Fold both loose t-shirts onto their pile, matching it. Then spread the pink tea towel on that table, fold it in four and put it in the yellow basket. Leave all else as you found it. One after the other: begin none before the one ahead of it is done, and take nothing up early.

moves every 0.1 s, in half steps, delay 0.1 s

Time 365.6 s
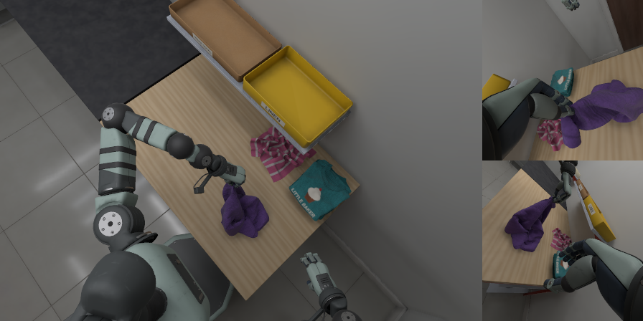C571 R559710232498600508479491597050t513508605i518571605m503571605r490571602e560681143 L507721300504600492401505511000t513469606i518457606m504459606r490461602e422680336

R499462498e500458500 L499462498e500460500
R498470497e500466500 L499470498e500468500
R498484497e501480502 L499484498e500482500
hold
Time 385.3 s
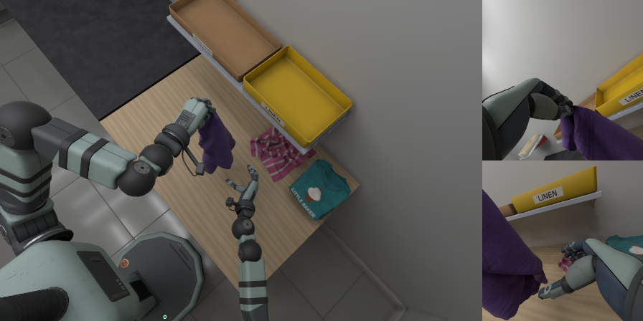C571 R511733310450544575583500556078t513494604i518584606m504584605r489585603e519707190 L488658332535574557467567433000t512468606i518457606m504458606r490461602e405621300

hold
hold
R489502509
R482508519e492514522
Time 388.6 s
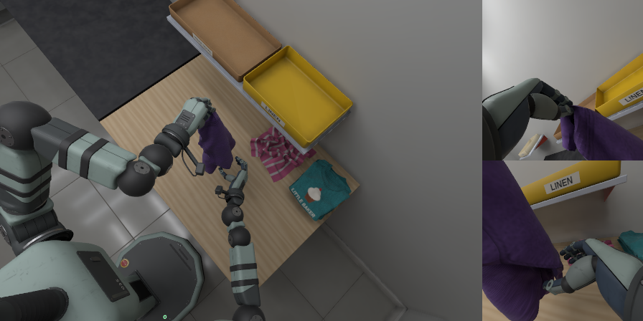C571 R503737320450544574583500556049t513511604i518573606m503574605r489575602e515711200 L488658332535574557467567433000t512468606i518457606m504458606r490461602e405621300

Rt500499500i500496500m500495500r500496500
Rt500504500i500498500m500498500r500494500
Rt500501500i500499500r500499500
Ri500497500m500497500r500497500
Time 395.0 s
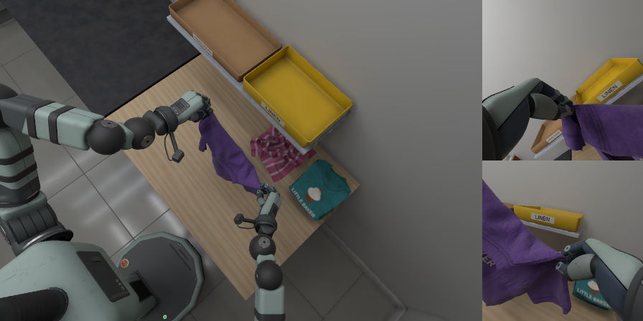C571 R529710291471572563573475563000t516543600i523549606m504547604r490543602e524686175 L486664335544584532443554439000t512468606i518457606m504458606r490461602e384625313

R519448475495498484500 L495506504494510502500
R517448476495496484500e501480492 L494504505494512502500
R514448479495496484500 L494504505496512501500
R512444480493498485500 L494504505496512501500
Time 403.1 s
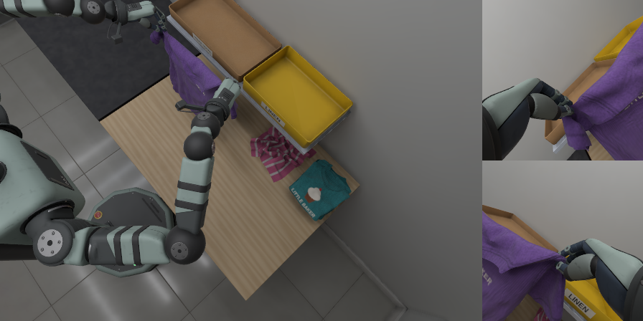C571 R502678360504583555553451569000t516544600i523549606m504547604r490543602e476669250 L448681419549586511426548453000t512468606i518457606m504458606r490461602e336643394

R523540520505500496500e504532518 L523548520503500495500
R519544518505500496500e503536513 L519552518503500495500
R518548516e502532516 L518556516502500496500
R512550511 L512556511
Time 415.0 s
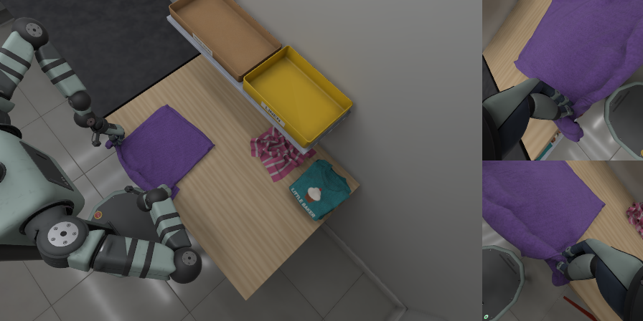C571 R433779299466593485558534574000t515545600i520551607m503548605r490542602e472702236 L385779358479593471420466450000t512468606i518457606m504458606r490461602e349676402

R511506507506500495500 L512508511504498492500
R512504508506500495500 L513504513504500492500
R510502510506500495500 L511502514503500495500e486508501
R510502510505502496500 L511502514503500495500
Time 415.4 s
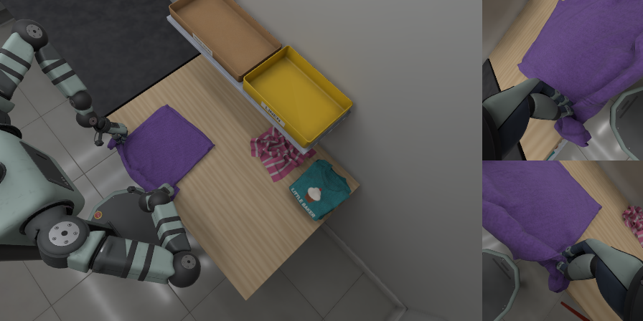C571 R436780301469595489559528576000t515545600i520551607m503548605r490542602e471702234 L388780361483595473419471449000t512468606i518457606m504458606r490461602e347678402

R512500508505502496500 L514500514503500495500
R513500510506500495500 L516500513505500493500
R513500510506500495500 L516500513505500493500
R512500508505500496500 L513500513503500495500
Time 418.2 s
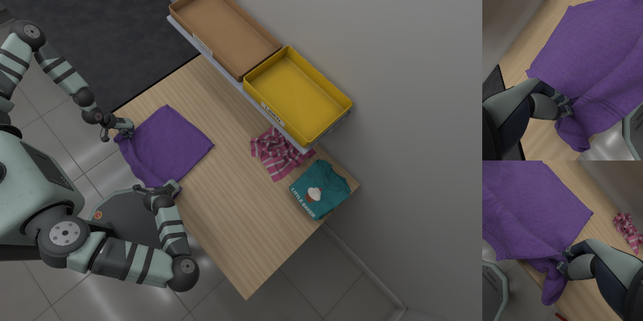C571 R441780305474596495561521577000t514545600i519551607m503548605r490543602e470702232 L393781366490597477417479448000t512468606i519457606m504458606r490460602e345679403

Rt499487505i499495499m501499501r500504500 Lt501500499i499494501m499495500
Rt498485505i499494498m501500500 Li499497499m500496499
Rt499488503 Li499498499r500498500
Rt500495501 Li500500499
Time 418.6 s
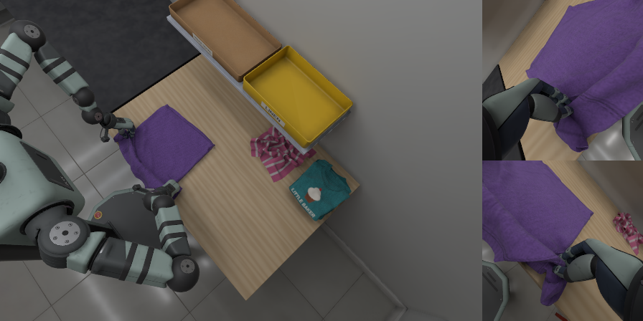C571 R441780305474596495561521577002t512532605i518546605m504547605r490547602e470702232 L393781366490597477417479448002t513468605i518453606m503453605r490454602e345679403

Rt501500500i500502500m500501500r500501500 Lt500501500i500499500r500498500
Rt500501499i500503500m500502500r500502500 Lt500502500i500499500m500498501r500498500
Rt500502499r500501500 Lm500499501
Rt500498499i500504500m500504500r500504500 L497498500t500504500i500497500m500496500r500496500
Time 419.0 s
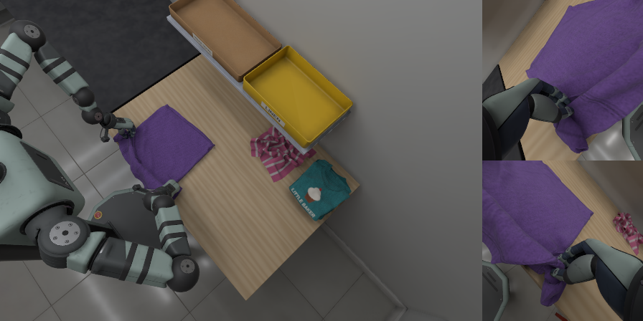C571 R441780305474596495561521577005t513530605i518547605m504548605r490548602e470702232 L393781366490597477417479448005t513469605i518452605m503452605r490451602e345679403

R499498498t500497500 Li500497500m500497500r500497500
hold
Ri500502500m500502500
Rt500497500i500503500m500503500r500503500 L498498501t500503500i500497500m500497500r500497500
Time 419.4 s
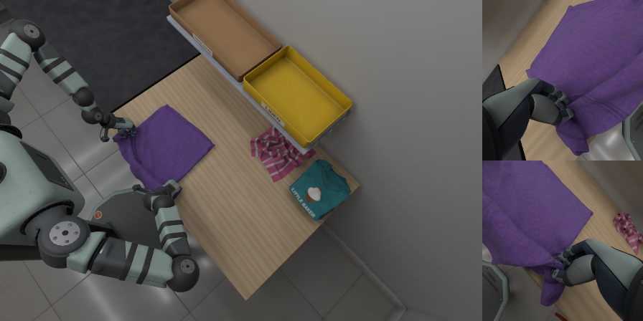C571 R441780305474596495561521577011t513527604i518551605m504551605r490552602e470702231 L393780366490597477417479448011t513472605i518449605m503449605r490448602e345679403

R500498497
hold
Rt500498500i500502500m500501500r500501500 L499498498
R499498498t500497500i500503500m500503500r500503500 Lt500503500i500497500m500497500r500497500
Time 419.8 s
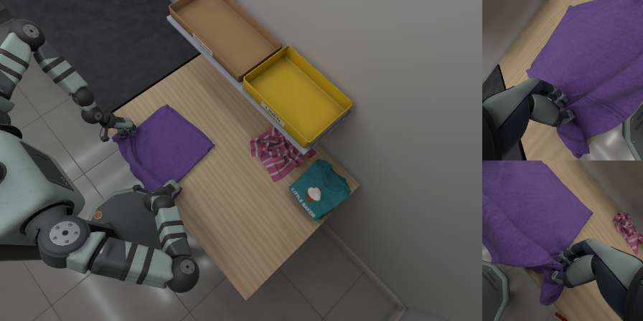C571 R441780305474596495561521577017t512524604i518554605m504554605r490555602e470702231 L393780367490597477417479448017t512475605i518446605m503446605r490445602e344679403

Rt500498500i500502500m500502500r500502500 L497496500t500501500i500499500m500499500r500499500
R500496497t500496500i500504500m500504500r500504500 Lt500504500i500496500m500497500r500497500
Rt500498500i500502500m500502500r500501500 L497496500t500501500i500499500m500499500r500499500
R500496497t500496500i500504500m500504500r500504500 L497496500t500504500i500496500m500496500r500496500
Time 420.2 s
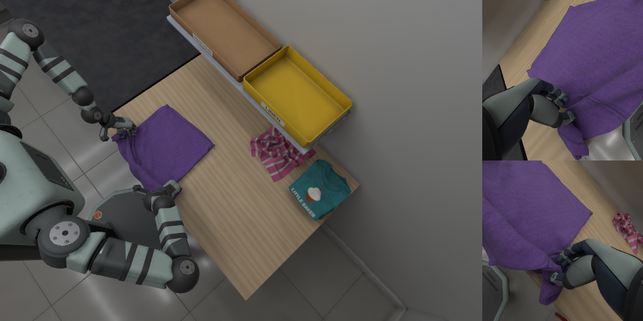C571 R441780304474596495561521577024t512521604i518558605m504558605r490558602e470702231 L393780367490597477417479448022t512478605i518443605m503443605r490443602e344678403

R500494497t500499500i500501500m500501500r500501500 L498494501t500501500i500499500m500499500r500499500
R500494497t500496500i500504500m500504500r500504500 L497494502t500504500i500496500m500496500r500496500
R499492498t500498500i500502500m500501500r500501500 L496492501t500501500i500499500m500499500r500499500
R499490498t500495500i500505500m500504500r500504500e499500498 L496492501t500504500i500496500m500497500r500497500
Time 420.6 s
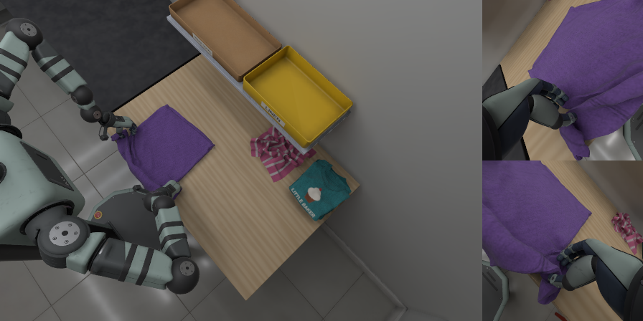C571 R442779304474596495561521577030t512518604i518561605m504561605r489561602e471701230 L393778367490597477417479448028t512481605i518440605m503440605r489440602e343677403

R500488497t500498500i500501500m500501500r500501500 L497490500t500501500i500499500m500499500r500499500
R500480497502498496500t501496500i500504500m500504500r500504500 L496478501502500496500t500504500i500497500m500496500r500496500
R502466499507498492500t501495500i500505500m500505500r500505500 L496464501505500491500t500506500i500494500m500494500r500494500
R502448499510500490500 L495448504507500487500t500506500m500494500r500494500
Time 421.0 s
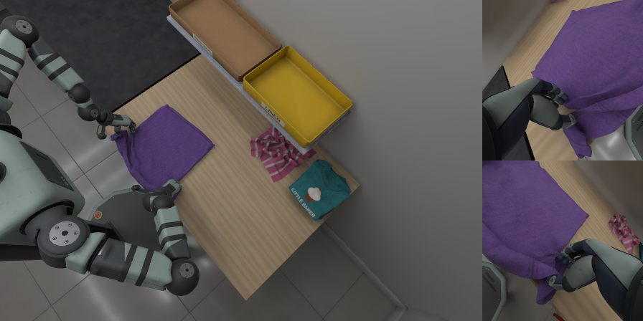C571 R443773304477597498561516578041t513513604i518566605m504566605r489566602e471699229 L392773368494598480416484448038t512486605i518435605m503435605r489434602e340675403

R503436500510500487500t500499500i500500501m500501500r500501500 L497436505509500485500t501500500i500501500m500501500r500501500
R505444503508498488500t500499500i500500501m500501500r500501500 L499444506508500488500t501502500i500499500m500499500r500499500
R509462508507498492500t500501500i500499500m500499500r500499500 L503462508505500491500t500501500m501500500
R514476514505500493500 L507476509505500493500t500501500i500498500m500499500r500499500e483498501
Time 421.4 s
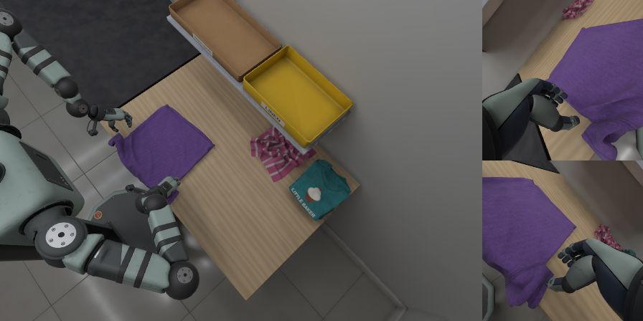C571 R444762306485599504561507579042t513512604i518566605m504567605r489567602e472694228 L393762370502599485416494447041t513488605i518434605m504434605r489433602e332669403

R516482520505500496500i500499500 L513482513503500495500t500499500i500501500m500501500r500501500e490498500
R518486526505500496500 L518486516502500496500t500499500i500501500
R522488534t500501500m500499500r500499500e508506519 L522488518502500496500
R525490541503500498500t500503500i500498500e507506528 L527490522503500495500t500499500i500501500
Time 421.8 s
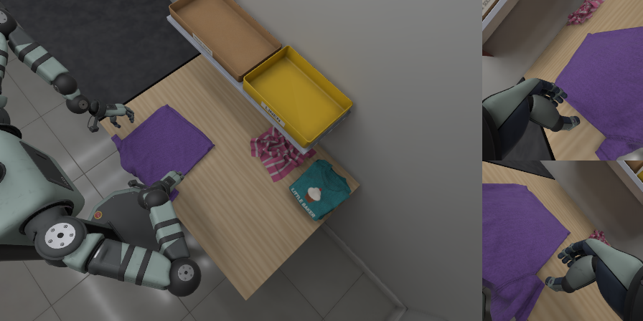C571 R449759312487599506561503579040t513513604i518566606m504566605r489566602e473694231 L398759374506599487415498447040t513487605i518434605m503435605r489434602e331668403

R529492546505500496500t500501500i500499500 L533490525t500499500m500501500r500502500
R532492554505500496500t500501500i500498500r500498500 L537492527502500496500t500497500i500501500
R535494557503500498500t500506500i500496500m500498500 L539492530503500495500t500493499i500504500m500502500
R536494558503500498500t500501500i500499500r500498500 L540494532t500499500i500502500
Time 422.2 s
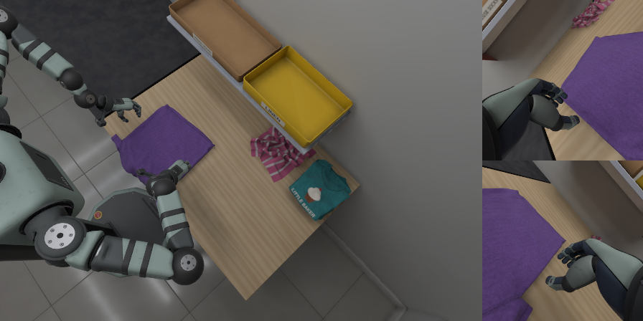C571 R457758324489599509561500579034t513517604i518562606m504564605r490564602e474694239 L406758380509599489415501447033t513483604i518437605m503436605r489436603e334666403

R534494555505500496500t500504500i500497500 L541496529502500496500t500496500i500502500m500502500r500501500
R526496546t499499500i500501500m500499500 L533498522t500502500m500501500
R520498535e500512526 L522498515
R511498520502500499500i500501500e498512514 L512498508502500499500
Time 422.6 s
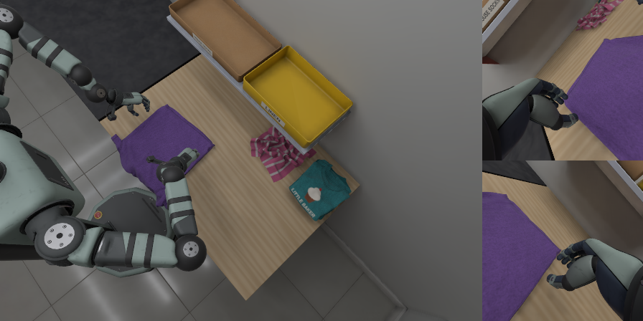C571 R463758334490599511561497579034t512517604i518563606m504563605r490563602e475694246 L413758385510599489415503447033t513484604i518438605m503438605r489437603e338666403

Rt500499500e499504506 Li500499500
L499498498
hold
hold
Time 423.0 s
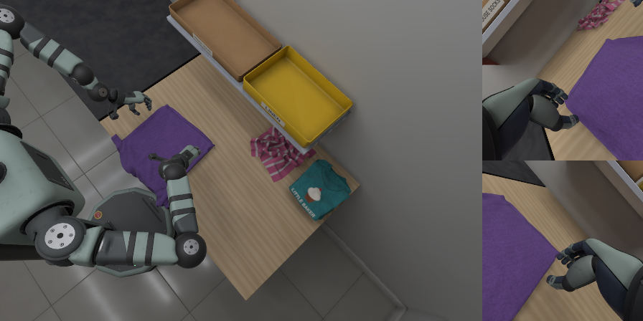C571 R463758334491599511561497579034t512516604i518563606m504563605r490563602e475695246 L413758386510599490415503447034t513484604i518437605m503438605r489437603e338666403

hold
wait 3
B501500500
B508501500
B519504500
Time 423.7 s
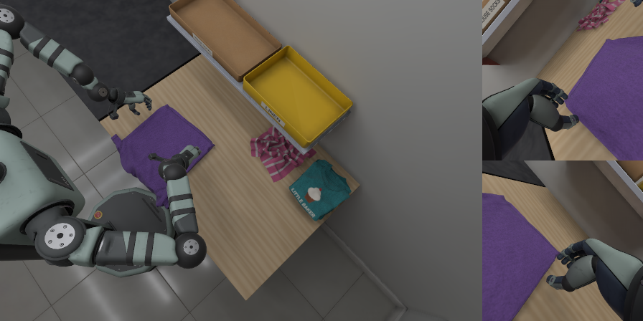C571 R463757335491599511561497579034t512516604i518563606m504563605r490563602e476695247 L413757386511599490415504447034t513484604i518437605m503438605r489437603e339666403

B530508500
B535509500
B533508500
B524506500
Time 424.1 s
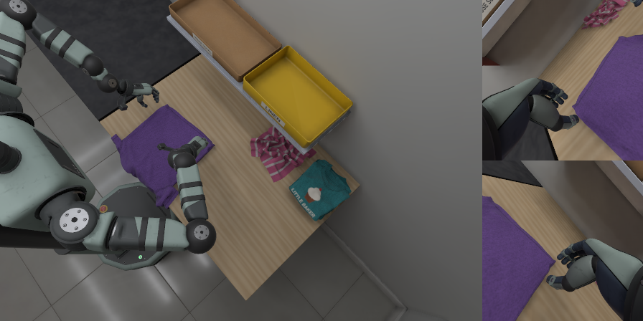C571 R472758348490599511561497579034t512516604i518563606m504563605r490563602e484695259 L422758399510599490415503447034t513484604i518437605m503438605r489437603e347666415

B510503500
hold
hold
hold
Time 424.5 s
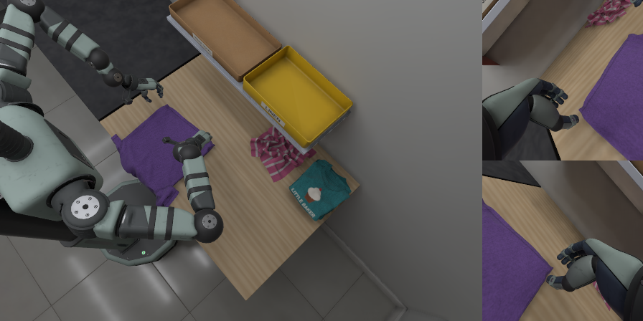C571 R472757348491599511561496579034t512516604i518563606m504563605r490563602e485695261 L422757399511599490415504447034t513484604i518437605m503438605r489437603e348666417

hold
hold
hold
hold
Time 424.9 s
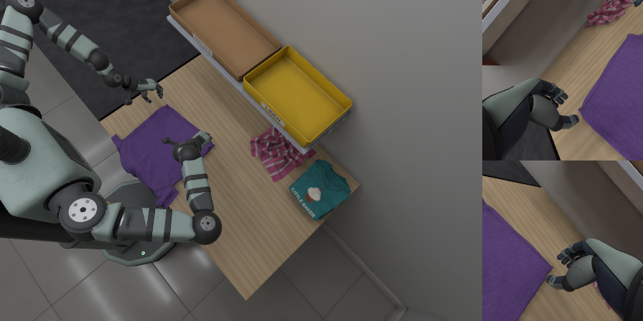C571 R473758350490599511561497579034t512516604i518563606m504563605r490563602e485695261 L423758401510599490415503447034t513484604i518437605m503438605r489437603e348666417

hold
hold
R499500498
R500510500e500512503 L500510500e503512500
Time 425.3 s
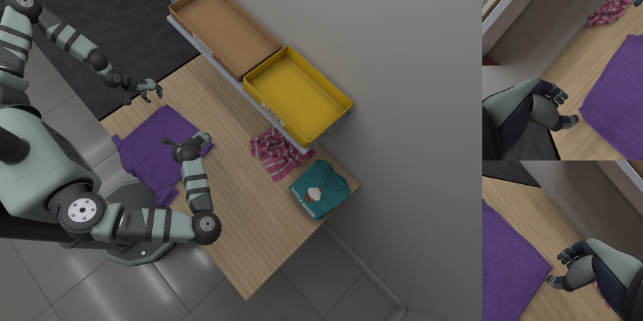C571 R473758349491599511561497579034t512516604i518563606m504563605r490563602e485695261 L423757400510599490415504447034t513484604i518437605m503438605r489437603e348666417

R500526500e500528503 L500526500e503528500
R499540498e500540503 L499540498e503540500
R499548498e498546501 L499546498e503548500
R499548498e498548501 L499550498e504548502
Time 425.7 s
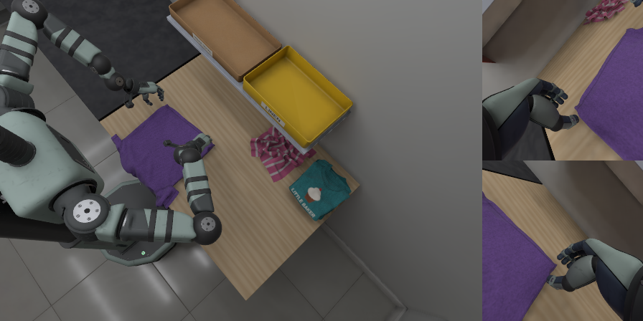C571 R473766349491599511561497579034t512516604i518563606m504563605r490563602e485703261 L423766400510599490415503447034t513484604i518437605m503438605r489437603e349674417

R499542498e498544501 L499544498e503544500
R497528500e502536503 L499530498e500534500
R499512498 L499512498
hold
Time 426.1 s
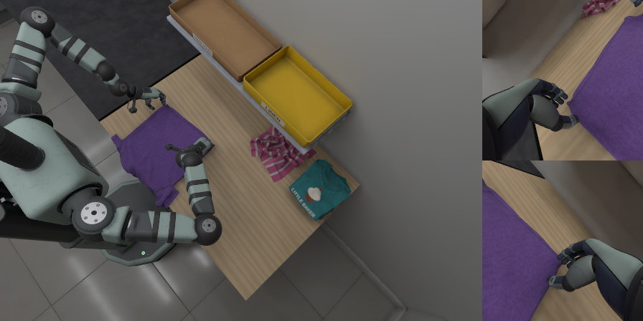C571 R473773349491599511561497579034t512516604i518563606m504563605r490563602e485710261 L423773400510599490415503447034t513484604i518437605m503438605r489437603e348681417

hold
hold
hold
R500510510500502500500t500501500i500499500m500499500r500499500 L505508493500494500500t500499500i500501500r500501500
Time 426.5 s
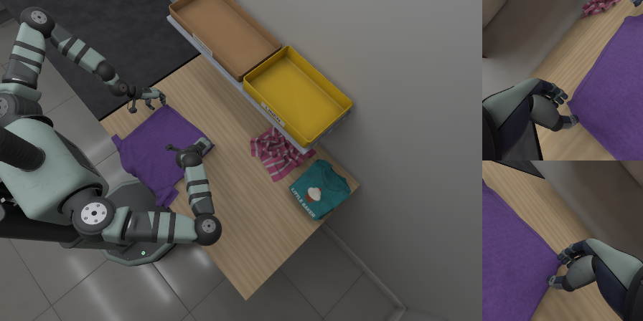C571 R473773349491599511561497579034t512516604i518563606m504563605r490563602e485710261 L423773400510599490416503446034t513484604i518437605m503438605r489437603e349681417

R502518522r500498500 L511518488500488500500t500496500i500502500m500501500
R504522528500504500500t500504500i500497500 L516522488500484500500t500499500i500501500
R506522526t500501500i500499500m500499500 L516522488500484500500t500497500i500501500m500501500r500502500
R504522525500504500500t500502500i500498500 L516522485500484500500t500493499i500504499m500503499
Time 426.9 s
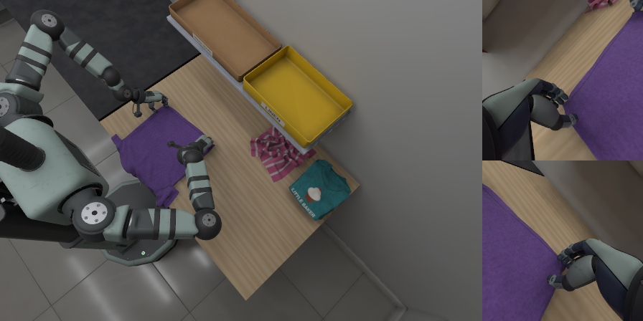C571 R474777355491599511563497578030t513518604i518561606m504562605r490562602e484712266 L426777398511599491421503438031t513482604i518438605m503438605r490438603e358683416

R503518523t500499500i500500499m500499500 L516520488502486499500t500499500i500501500m500501500
R501510514500502497500t500499500 L508512491502492499500t500502500
R498504504t500499500i500501500
hold
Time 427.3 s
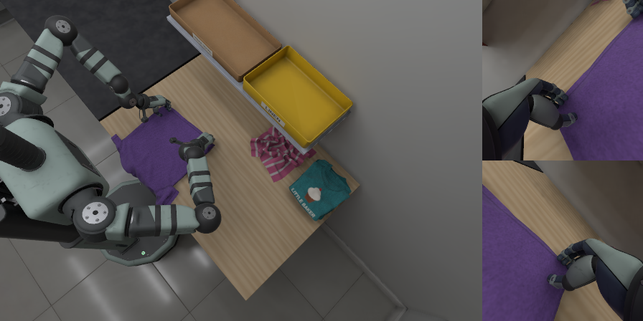C571 R475780358492599511564497577031t512517604i518561605m504561605r490562602e484714270 L429780397512599492426504433029t513481604i518440605m503439605r490439602e364685415

hold
R499498498t500501500
hold
L498498501
L497498502
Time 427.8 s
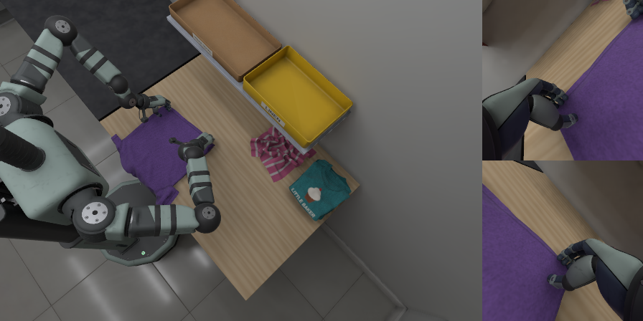C571 R474780358492599511564497577030t512518604i518561605m504561605r490562602e484714270 L429780397512599492426504433030t513482604i518440605m503439605r490439602e364685415

hold
hold
hold
R499500498 L499500498
R499502498 L499502498
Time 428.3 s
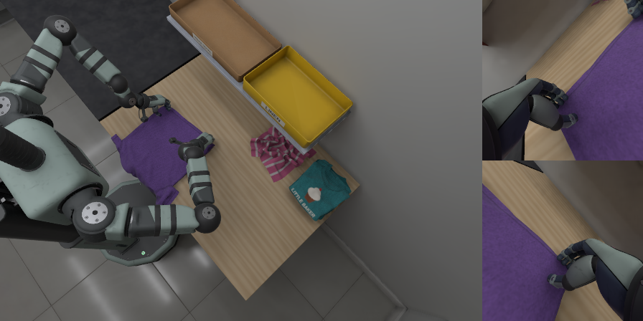C571 R474780358492599511564496577030t513518604i518561605m504561605r490562602e484714270 L428780397512599492426504433030t513482604i518440605m503439605r490439602e364685415

R497504500 L499504498
R497504500 L500504497
R497504500
L499502498
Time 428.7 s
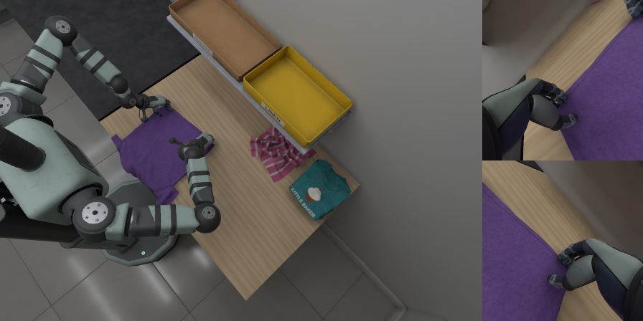C571 R474781358492599511564497577030t513518604i518561605m504561605r490562602e484715270 L429781397512599492426504433030t513482604i518440605m503439605r490439602e364686415

R499502498 L499504498
R499504498 L499504498
R500504500 L499502498
R498502501 L499502498
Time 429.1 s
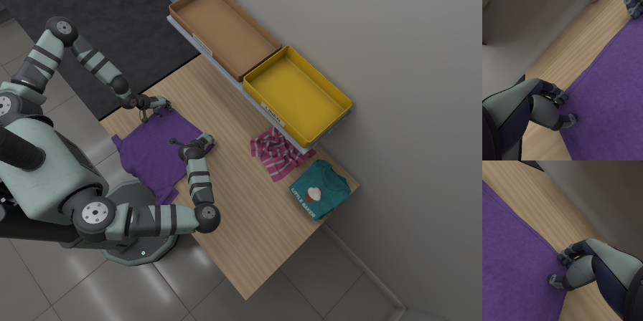C571 R474782358492599511564497577030t513518604i518561605m504561605r490562602e484715270 L429782397512599492426504433030t513482604i518440605m503439605r490439602e364686415

R497504500 L499504498
L499504498
R499504498 L499504498
R499504498
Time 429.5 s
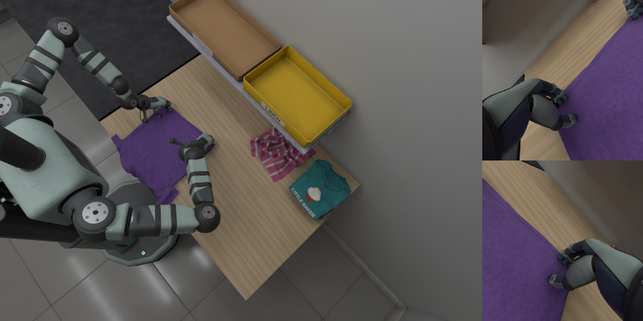C571 R474783358492599511564496577030t513518604i518561605m504561605r490562602e484715270 L429783397512599492426504433030t513482604i518440605m503439605r490439602e365687415

R497504500 L499502498
R497504500 L500504497
hold
hold
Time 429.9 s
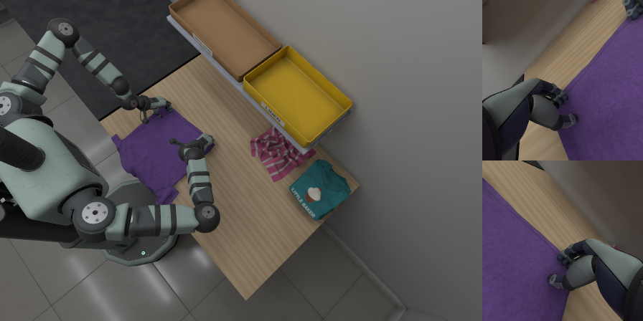C571 R474783358492599511564496577030t512518604i518561605m504561605r490562602e483715270 L429783397512599493426504433030t513482604i518440605m503440605r490439602e365688415

Rt501500500 L499502498498500501500
Lr500499499
Rm499500501
Lt500500501
Lm500499501
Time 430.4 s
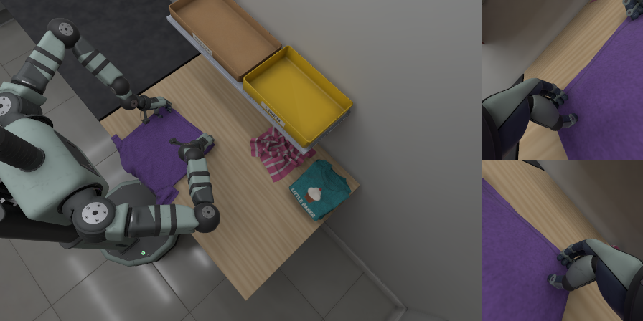C571 R474783359492599511564496577030t512518604i518561605m503560605r490561602e483715270 L429783397512599492426504433030t513482605i518440605m503440605r489439601e365687415

R500504500 L500502500r500500501
R503504500 L504502502
R510504503 L511502507
R516504508498502501500 L517502512500502500500
R519504511m500502500 L522502515
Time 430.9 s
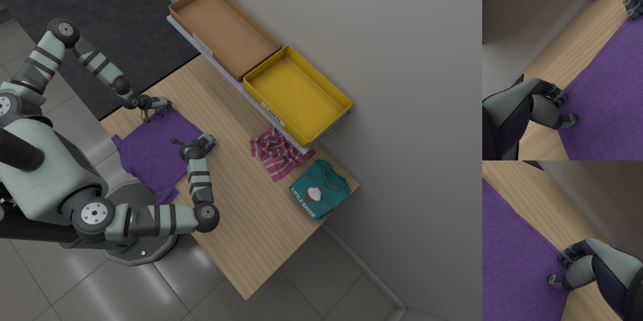C571 R476783359492599511564497576030t513517604i518561605m503559605r490561602e484715271 L431783398512599492425503434030t513483605i518440605m503440605r490439602e366687414

R520504512500502500500t500500501 L524502517500502500500m500498500
R523504513500504500500t499501501 L525502519t500499499
R523504513m500503501 L526502520500502500500m500497501
R524504511500502500500t499503500 L525500519
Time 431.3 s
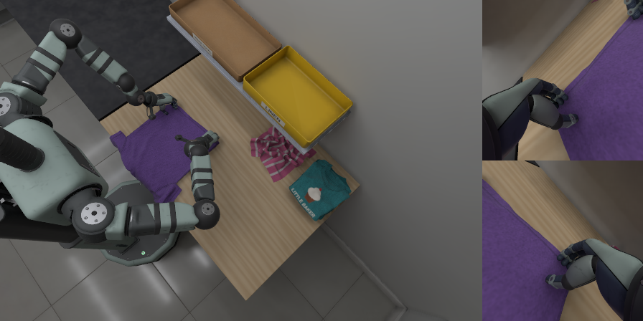C571 R481783363492599511566497575032t514516605i518561605m503561605r490561602e483714273 L437783403511599492424503435030t513482604i518440605m503440605r490439602e368687414

R524504511500502500500m501502501 L526500517500502500500
R523504513t498503499 L526502517499504498500
R523504513502502499500t498503499 L525502519
R523504513502504499500t498503499 L525502519500502500500
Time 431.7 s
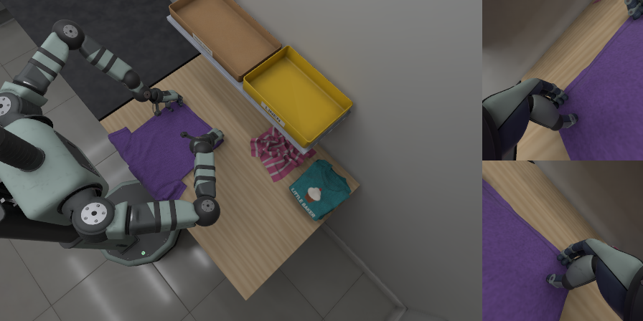C571 R486783366492599512567497574030t513518605i518561605m504561605r490561602e483714275 L442783407512599491423503436030t513482604i518440605m504440605r490439602e370687413

R523504513 L526502517
R523504513500502500500 L525502519500502500500
R523504513500502500500m499502500 L524502517500504500500r500500499
R523504513500502500500 L524502517
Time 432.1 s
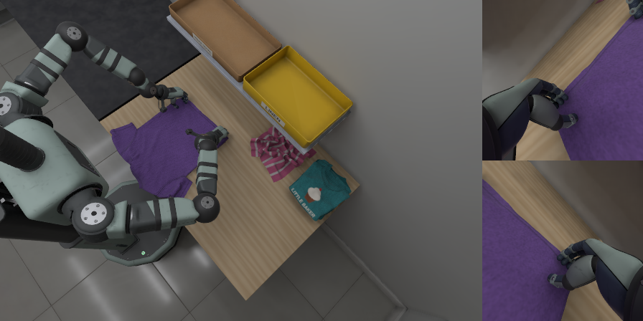C571 R491783369492599512569497573029t512519604i518561605m504561605r490561602e483713278 L448783411511599491422504438030t513482604i518440605m504440605r490439602e373688412

R522504511500502500500 L525502519
R523504513500502500500t500500499 L525502519500502500500t500500501m499497501
R523504513500502500500m500501501 L525502516r500500501
R524504511500504500500 L525504519498502501500
